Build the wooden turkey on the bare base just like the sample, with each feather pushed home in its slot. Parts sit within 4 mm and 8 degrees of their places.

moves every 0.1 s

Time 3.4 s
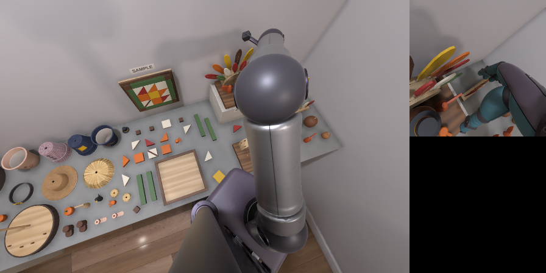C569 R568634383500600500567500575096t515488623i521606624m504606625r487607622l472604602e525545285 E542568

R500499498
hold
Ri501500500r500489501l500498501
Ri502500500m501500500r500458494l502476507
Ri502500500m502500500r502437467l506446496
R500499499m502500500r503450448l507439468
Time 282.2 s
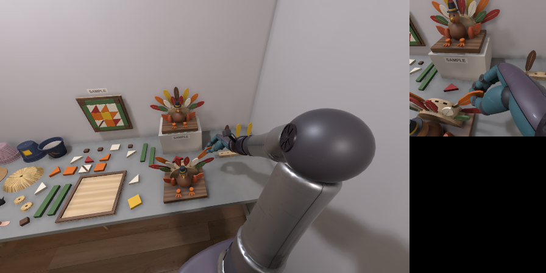C540 R505629378430572499493494600000t515538624i524552626m506552625r490543556l478542550e542536287 E480540

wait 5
R501500500
hold
hold
hold
R500500499
R499501499
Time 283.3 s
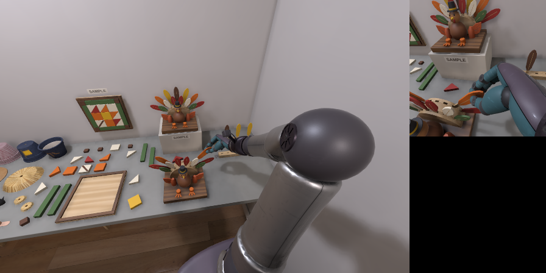C540 R505630378430572499493494600000t515538624i524552626m506552625r490543556l478542550e542536287 E480540

R497502499
R497504500
R497505501
R497506501
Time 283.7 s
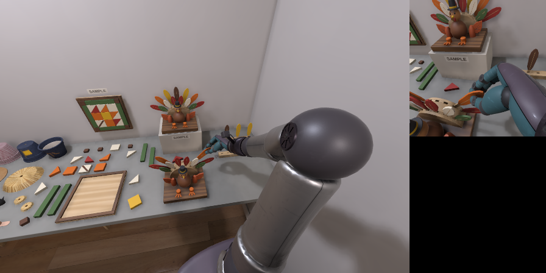C540 R504631378430572499493494600000t515538624i524552626m506552625r490543556l478542550e542536288 E480540

R495506500
R493507498
hold
hold
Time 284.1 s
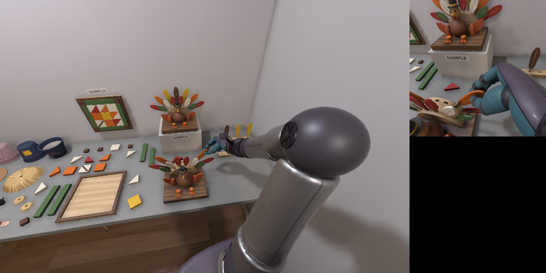C540 R502633378430572499493494600000t515538624i524552626m506552625r490543556l478542550e543537289 E480540

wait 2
R498501498
hold
R496503498t502522491i497488495m500491496l500500501
R493506498t502525489i496486494m500489495
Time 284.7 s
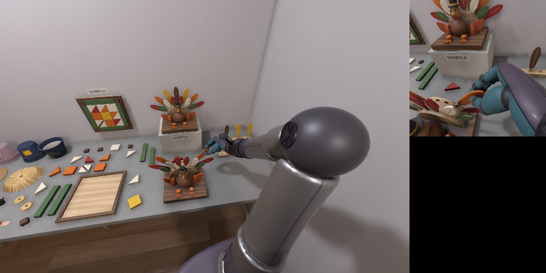C540 R502633378430571500493494600000t515538624i524551625m507552625r490543556l478542551e543537290 E480540

R490509497t502526489
R489511497
R490510497t503526488l501500500
hold
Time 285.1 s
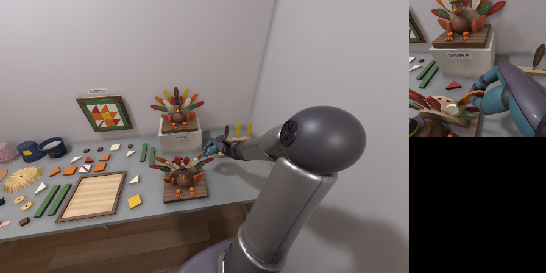C540 R499636378430571500493494600000t514539624i523551625m509552625r490543556l478542551e543538291 E480540

hold
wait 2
R498501499t502513495i499493497m498494497
R499499499t500499500i500499500m500499500
Rt500498500i500502500m500502500
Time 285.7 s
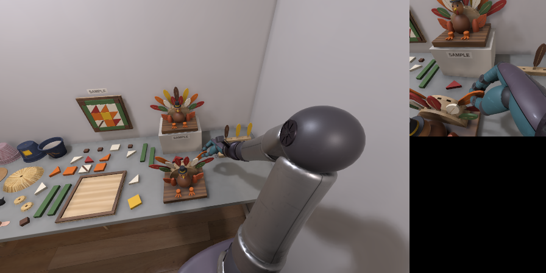C540 R499636377430572499493494600001t515537624i524552626m509553626r490543556l478542551e544538292 E480540

Rt500497500i500504500m501504500
Rt500493500i500511500m500512499r500499502l500499501
Rt501491500i500512500m499510499r500496504l500500503
Rt500496501i500507500m498505500r500499505l500499504
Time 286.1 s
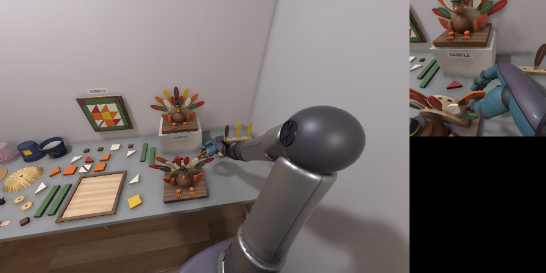C540 R499636377430572499493494600019t515529624i523563626m508564625r490541559l478542553e544538292 E480540

Rt500501501r500499503l501497504
R504496500m499499500r500501504l501498505
R509491500i500499500m499499500
R517484504501500499500t500499500i500501500m499501500r500501503l500500502
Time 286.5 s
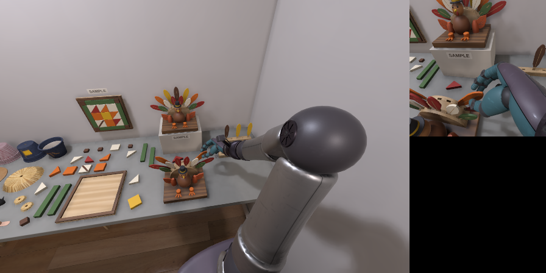C540 R500634377430572499493494600016t515531625i524563626m507563625r490541563l479539558e543537291 E480540

R526478509501500498500r500500502l500500502
R533478520501499494500l500500501
R537484533502499489500r500499501
R539490543502499485500r500499501
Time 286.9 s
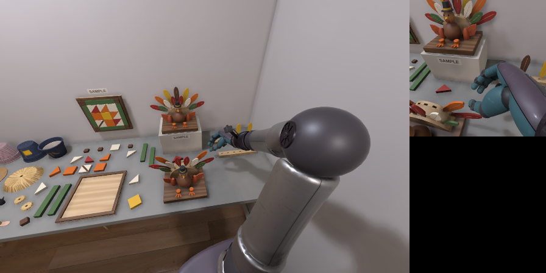C540 R510629385436577500492493599019t514530625i524564626m506564625r490541565l478539559e543537289 E480540

R540494549503499482500
R541495551503499481500
R540496552503499481500
R540496552503500481500
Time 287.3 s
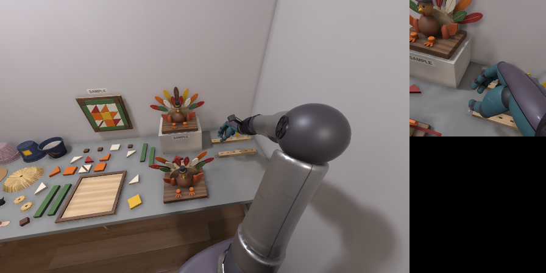C540 R524628401452588501489492599019t515530625i524564626m506564625r490540566l478539559e545540297 E480540

R539497552503500481500
R539496552503499481500
R539497552503499481500
R539497551503499481500
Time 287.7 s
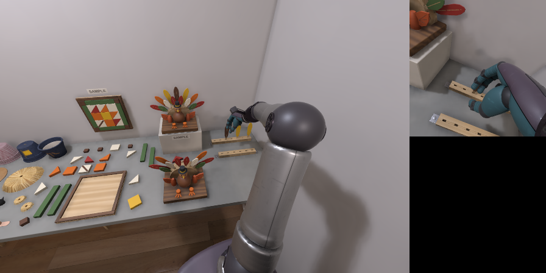C540 R537627418471596504486492599019t515530625i524564626m506564625r490540566l478539559e545545308 E480540

R539497551503499481500
R538498550503499481500
R537500548503499481500
R530505539502500485500
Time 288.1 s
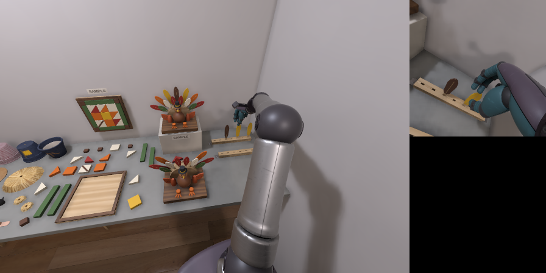C540 R549627433489599506484493598019t515530625i524564626m506564625r490540566l478539559e544552321 E480540

R520512526502500489500
R511514513501500494500
R505510505
R502505501
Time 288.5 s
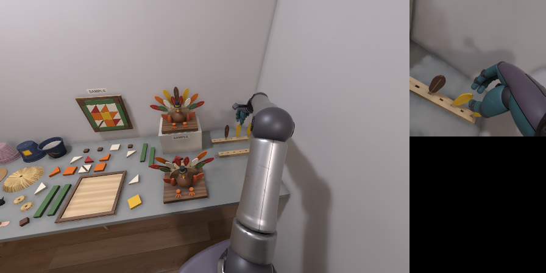C540 R554631440499600507482493598019t515530625i524564626m506564625r490540566l478539559e543558327 E480540

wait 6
R499499498
hold
hold
hold
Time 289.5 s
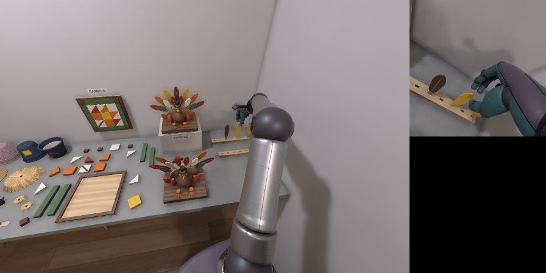C540 R554631440499600507483493598019t515530625i524564626m506564625r490540566l478539559e543558327 E480540

R500499499
hold
R500500499
R500505501
R500511503500501500500
R499517503
R499522502
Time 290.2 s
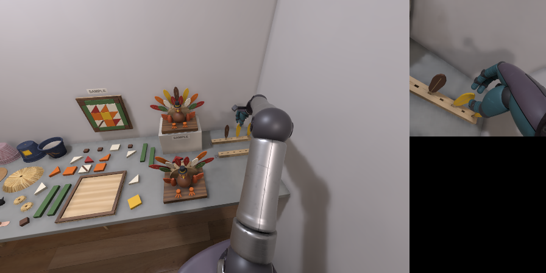C540 R554634441499600507483493598019t515530625i524564626m506564625r490540566l478539559e544559328 E480540

R499523500
R500522499
R500514499
hold
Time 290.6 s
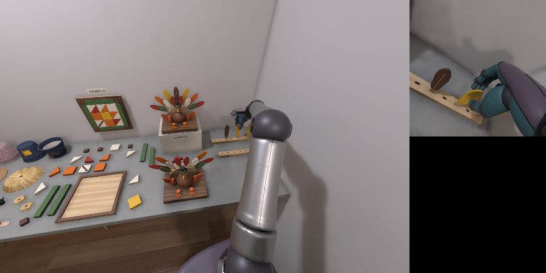C540 R554641441499600507483493598019t515530625i524564626m506564625r490540566l478539559e545561330 E480540

hold
hold
Rt500507500i500494500m500495500
hold
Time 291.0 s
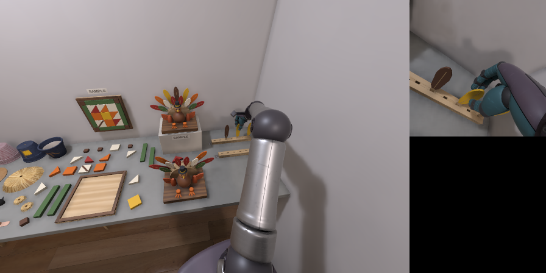C540 R554642441499600507483493598013t515533625i524561626m506561625r490540566l478539559e545561330 E480540

Rt500507500i500494500m500495500
Rt500506500i500494500m500495500
Rt500506500i500494500m500495500
Rt500505500i500493500m500495500
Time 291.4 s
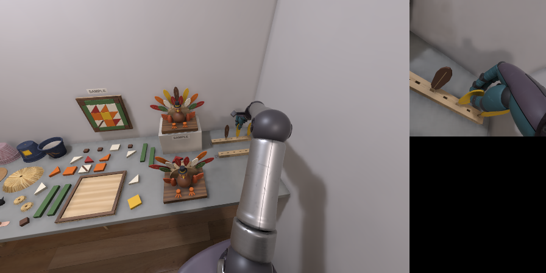C540 R554642441499600507483493598002t515539625i524555626m506556626r490540566l478539559e545561330 E480540

Rt501504499i500497499m500499499
Rt501510496i499496498m500497498r500500499l500500499
Rt502516494i498494497m499495497r500500497l501500497
Rt502519492i498492496m499492496
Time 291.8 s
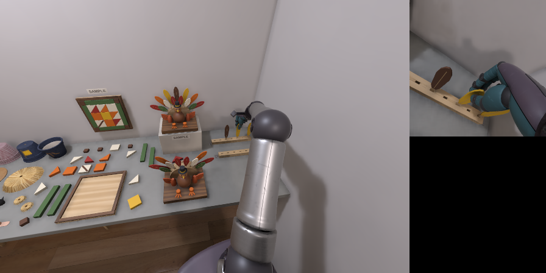C540 R554642441499600507483493598000t515540625i524554626m506556625r490540565l479539558e545561330 E480540

Rt502517493i498491496r500500497l501501497
R500494499r500500497l501500498
R500490499l500500498
R500484499r500500497l500500498
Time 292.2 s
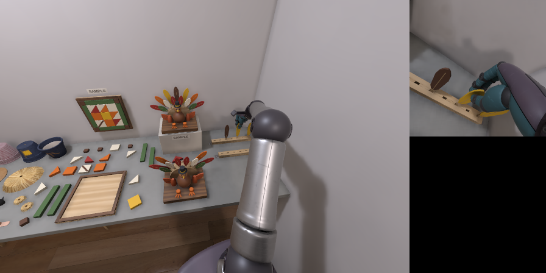C540 R554641441499600507483493598000t515541624i525554625m506556625r490540561l479539555e545561330 E480540

R500482498
R500479499i497491497r500501497l500501498
R500479499
R499484499
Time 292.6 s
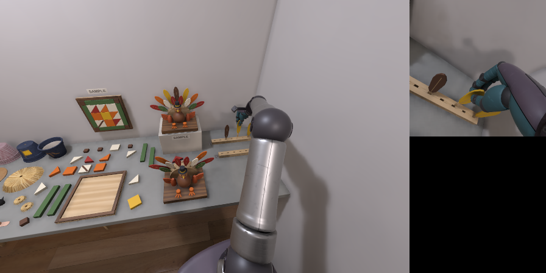C540 R554634441499600507483493598000t514541624i524554626m506556625r490541558l479540553e544559328 E480540

Rr499501498l500501498
hold
R500498499
Rr500502499
hold
R495497496
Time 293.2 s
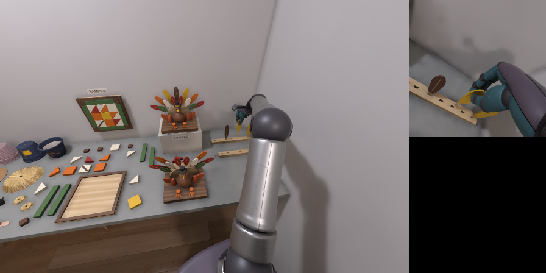C540 R554633441499600507483493598000t514541624i524554626m506556625r490543556l478541551e543559328 E480540

R487493490501500499500
R474486480501501497500
R460480471501501496500
R450475464501501494500
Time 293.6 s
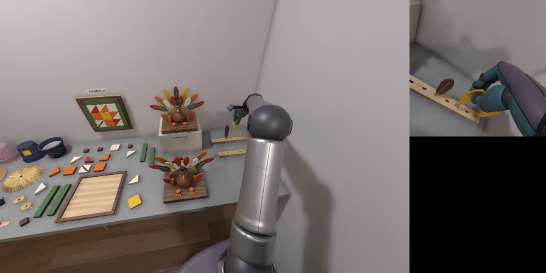C540 R547630436501600508484493598000t514541624i524554626m506556625r490543555l478541551e539553323 E480540

R445473460502501494500
R444472458502501494500
R443473457502501494500
R442477457501501494500
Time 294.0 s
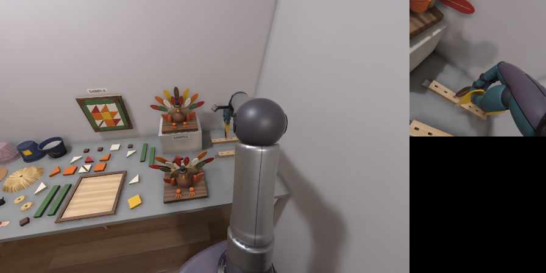C540 R530622424508599510485491598000t514541624i524554626m506556625r490543555l478541551e526543309 E480540

R441481457501501494500
R440486457501501494500
R440490456502501494500
R440494456502501494500
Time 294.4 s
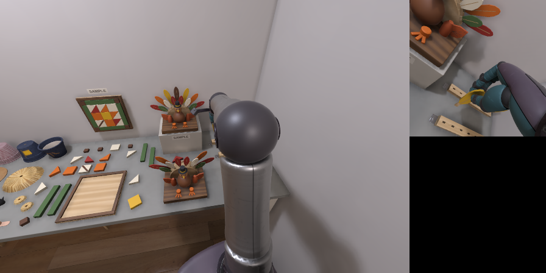C540 R509616408515598511485491598000t514541624i524554626m506556625r490543555l478541551e514537292 E480540

R439497455502501494500
R439499455501501494500
R439500456501501494500
R439500456501501494500
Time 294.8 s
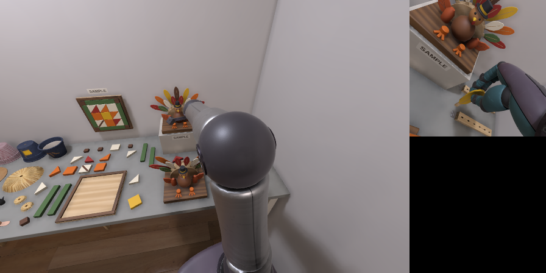C540 R490615394522597513486490598000t514541624i524554626m506556625r490543555l478541551e509535281 E480540

R439499456502501494500
R439499455502501494500
R439499455502502494500
R440500456502502494500e480504487
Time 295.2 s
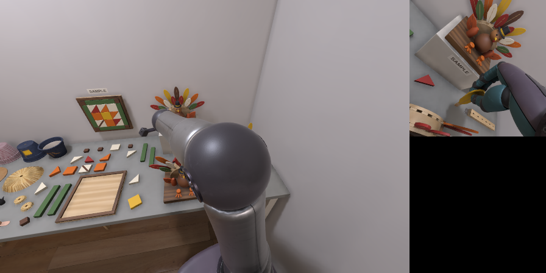C540 R473615382527595514486489598000t514541624i524554626m506556625r490543555l478541551e505535275 E480540

R442501457502501494500e477506488
R453506463502501495500
R471512475
R488514486
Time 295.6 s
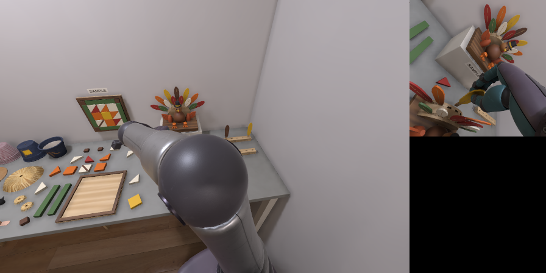C540 R455616368534593517487487598000t514541624i524554626m506556625r490543555l478541551e499536272 E480540

R498511494
hold
hold
hold
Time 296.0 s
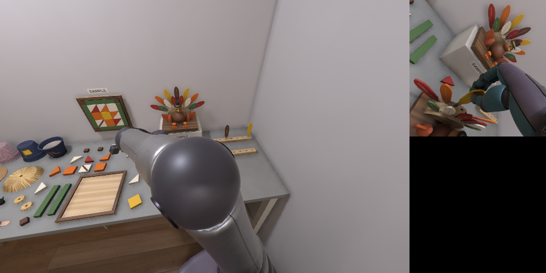C540 R454619367534592516487487598000t514541624i524554626m506556625r490543555l478541551e497537272 E480540

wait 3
R502499500
hold
hold
R503500500
R504501500
R505503501
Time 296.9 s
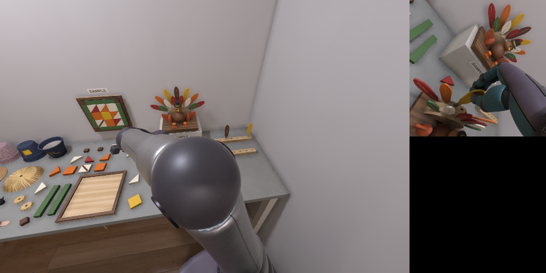C540 R454619367534593516487488598000t514541624i524554626m506556625r490543555l478541551e497537272 E480540

R506504501t503516494i498490496
R506505502
R506505502
R505507501
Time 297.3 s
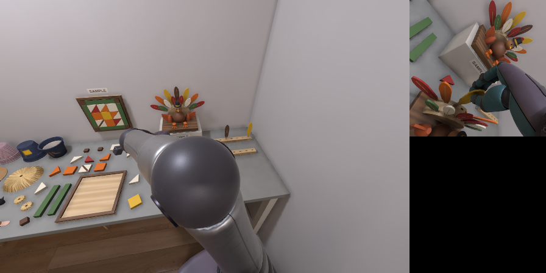C540 R456621368534593516487487598000t514541624i524554626m506556625r490543555l478541551e497537272 E480540

R505508500
hold
hold
R504505499
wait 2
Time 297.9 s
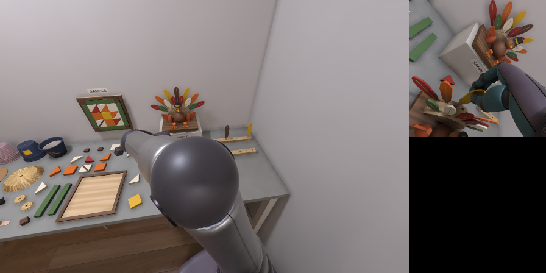C540 R456622368534593517487487598000t514541624i524554626m506555625r490543555l478541551e497537272 E480540

R505509500t503523491i497487495m499489495r500500501
R507512500t504526489i496485494m499488494
R508515501t504526488i496485493m500487494
R508514501
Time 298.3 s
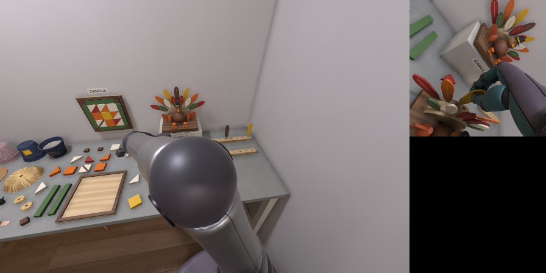C540 R457624368534593517487487598000t514541624i523554626m506555625r490543556l478541551e496537272 E480540

R508514501r500500499
R507514500
R506511500
R505508500
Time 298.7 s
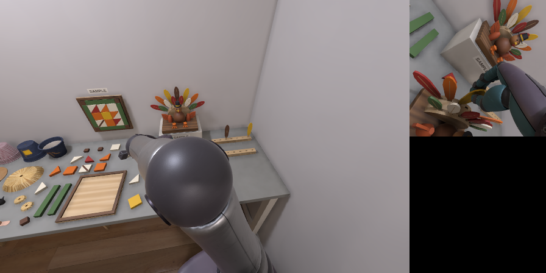C540 R458627368534593517486487598000t514542624i523553625m509556625r490543556l478541551e495537273 E480540

hold
hold
R504503500t504520492i498489495m497490495
R503500500t501507498i499496499m499496499
Rt500499500i500501500m501501500
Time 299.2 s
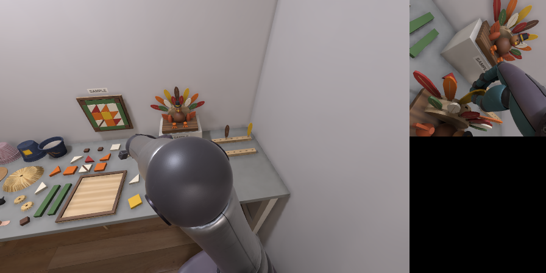C540 R458627368534593517487487598000t514541624i523554626m508556626r490543556l478541551e495537273 E480540

Rt500497500i500503500m501503500
R502501499t500495499i500505500m501505499
R501499499t501491499i500510500m499508499r500498504l500500503
Rt501492500i500506500m498504500r500499504l500499503
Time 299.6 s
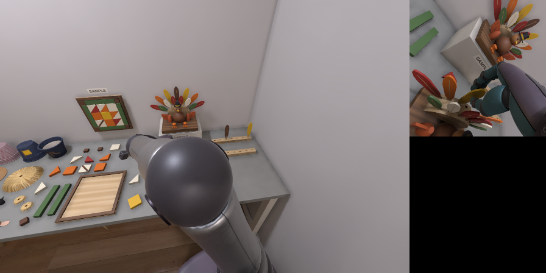C540 R459627368534593516487488598010t514536624i523560626m509561625r490543557l478541551e495537273 E480540

Rt501495501r500498507l501498506
Rr500499504l500499504
R500498499t501500500m499499500r500500503l500500503
R498491499r500500502l500500502
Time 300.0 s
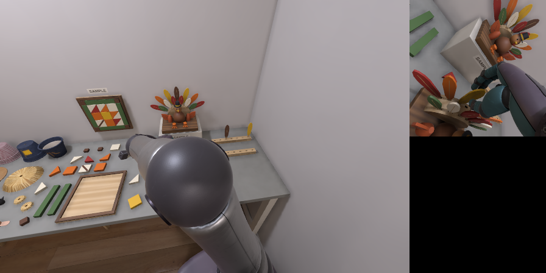C540 R458627368534593516487488598017t515531624i523563626m506563625r490541563l478540557e495537273 E480540

R496483499t500499500i500501500m500501500r500500502
R499471503t500499500r500500502
R507464508m500501500r500500502l501500501
R524462518499499501500r500499501
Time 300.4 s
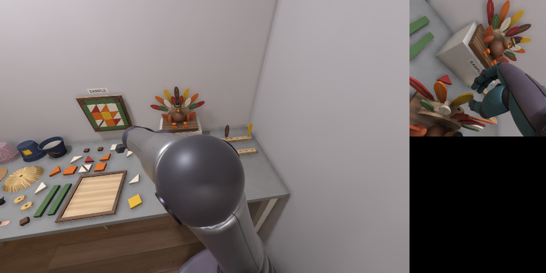C540 R458618370534593516487488598019t515530624i523564626m506564625r490541566l479540559e498536272 E480540

R541465526499499502500l500500501
R553468532499499503500
R558471535499499503500
R560474536499499503500
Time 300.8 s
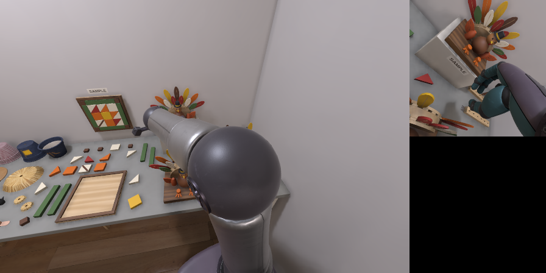C540 R474608380531594515486489598019t515530624i523564626m506564625r490540566l478540559e507534273 E480540

R561478537499499503500
R562483537499499503500
R563488538
R564493538499499502500
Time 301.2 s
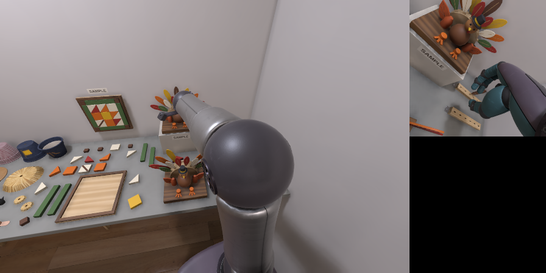C540 R493603392529595514485490598019t515530624i523564626m506564625r490540566l478540559e511533276 E480540

R564496538499499502500
R565498538499499503500
R565498538500499503500
R564499539500499503500
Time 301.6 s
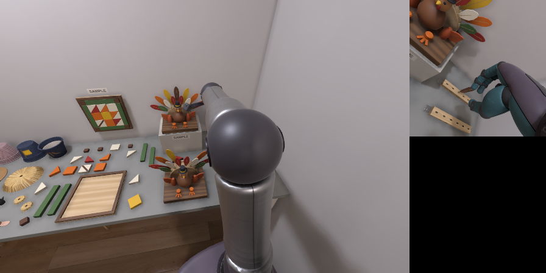C540 R513603404525596513485491598019t515530624i523564626m506564625r490540566l478540559e512535284 E480540

R564499539500499503500
R564501538499499503500
R564502538
R563507537499499502500
